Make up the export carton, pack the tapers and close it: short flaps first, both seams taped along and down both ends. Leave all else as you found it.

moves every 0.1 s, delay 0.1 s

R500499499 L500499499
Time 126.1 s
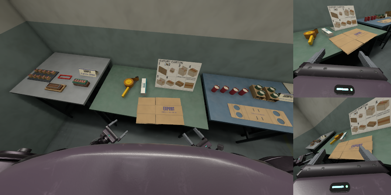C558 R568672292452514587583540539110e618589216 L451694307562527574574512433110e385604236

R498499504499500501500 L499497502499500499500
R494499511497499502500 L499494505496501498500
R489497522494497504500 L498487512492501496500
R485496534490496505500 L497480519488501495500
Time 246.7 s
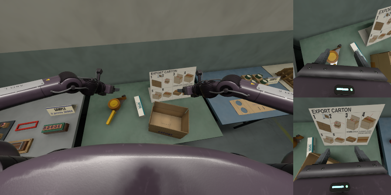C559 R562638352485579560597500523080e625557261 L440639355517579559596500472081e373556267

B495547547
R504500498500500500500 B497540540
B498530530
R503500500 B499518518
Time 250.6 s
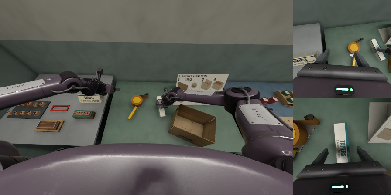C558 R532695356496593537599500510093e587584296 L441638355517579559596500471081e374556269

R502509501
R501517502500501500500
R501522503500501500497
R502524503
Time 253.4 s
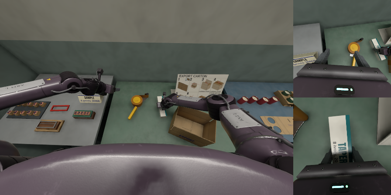C558 R533713359497593537600500509055e575595295 L441638355518579559596500471081e374556269

R501499499500500500500
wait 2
R501494499
R501487499
R501475499500498500500
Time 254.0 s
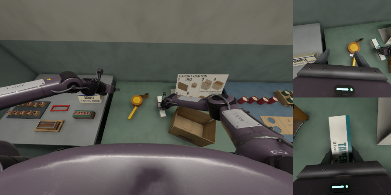C559 R533713358497593537600500509055e576595295 L441638355518579559596500471081e374556268

R502463497500496500500
R502452496500493501500e525468507
R502445495500490500500e527465504
R503442494500487500500e529465499
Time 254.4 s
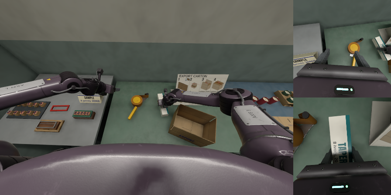C559 R533698358494593537599500515055e585585297 L441638355518579559596500471081e373556268

R504441493500484500500e528464496
R506441490500478500500e529464491
R507442487500473500500e528465487 L500499498
R508444485500470501500e526466484 L499499498
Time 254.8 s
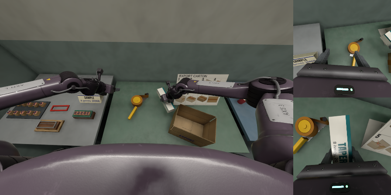C559 R535673355485593535592500540055e599568294 L441638355518579559596500471081e373556268

R509445484500468501500e522468483 L498499497
R510447483500469500500e519470483 L497498497500499500500e501499501
R509451484500472500500 L496499497e500502499
R507462487499478500500 L497499498500499500500e501501501
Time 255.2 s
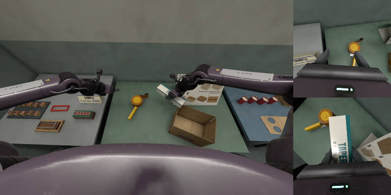C558 R539649348471593524564500577055e610554286 L440638355517579559596500472081e373556268

R505474491500485500500 L498499498
R503488495500493500500 L499499499
hold
R500498499
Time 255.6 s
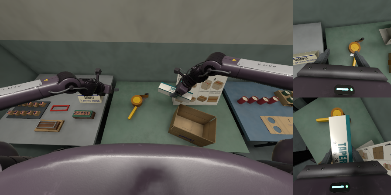C558 R541638345466593517544500590055e614548282 L439638355517579559596500473081e373556267

R500498499
hold
hold
L500499498
R500499498 L500498498
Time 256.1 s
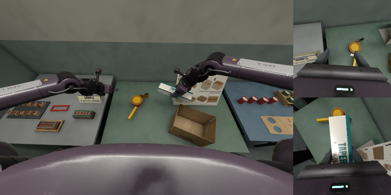C558 R541638345466593516544500590055e613548282 L439638355517579559596500473081e372556267

hold
hold
hold
B499498496
B494491483
